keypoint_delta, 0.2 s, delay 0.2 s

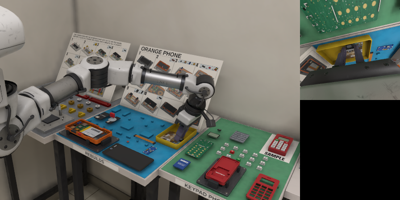R 129 528 922, -27 94 18, -58 -1 -81, 25. Base. Camera 550, 1 39 92, 100 -3 0

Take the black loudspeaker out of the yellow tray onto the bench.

R500500500495500493505500508
